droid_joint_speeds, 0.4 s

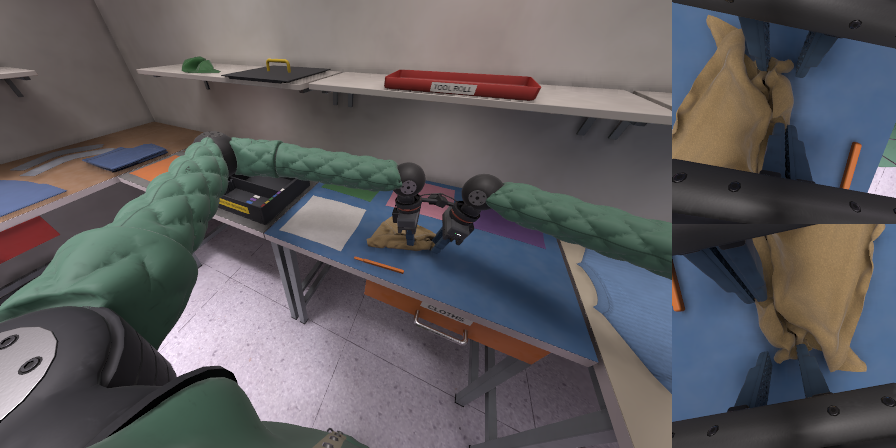R joints 83 40 -89 112 88 -75 -24, 702 -50 791, -2 24 -97, 100 9 0, 30. L joints 87 38 -94 114 88 -71 -13, 683 25 798, 1 -24 -97, -100 -3 0, 2. Torso joints 526. Base. Camera 140 34 1293, 69 31 -65, 41 -91 0

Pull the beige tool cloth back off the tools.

[-0.03, 0.00, 0.00, 0.00, -0.03, 0.01, 0.00, 0.73, -0.02, 0.00, -0.01, 0.00, -0.02, 0.02, 0.00, 1.00, 0.017, 0.000, 0.000, 0.000]
